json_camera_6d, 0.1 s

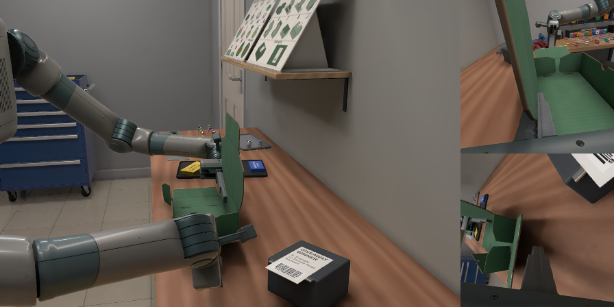R -31 230 906, 10 36 93, 11 92 -37, 0. L -9 125 1219, 14 54 -83, -99 1 -16, 3. Base. Camera 1298, -1 -96 -27
{"right": {"position": [-0.031, 0.230, 0.906], "rotation": [0.988, -0.141, -0.056, 0.110, 0.921, -0.375], "gripper": 0.000}, "left": {"position": [-0.009, 0.125, 1.219], "rotation": [0.077, -0.838, -0.540, -0.987, 0.013, -0.161], "gripper": 0.003}, "base": [0.000, 0.000, 0.000]}

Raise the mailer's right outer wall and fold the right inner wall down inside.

{"right": {"position": [-0.036, 0.225, 0.910], "rotation": [0.988, -0.134, -0.073, 0.097, 0.922, -0.375], "gripper": 0.000}, "left": {"position": [-0.009, 0.128, 1.220], "rotation": [0.071, -0.841, -0.537, -0.987, 0.017, -0.158], "gripper": 0.001}, "base": [0.000, 0.000, 0.001]}
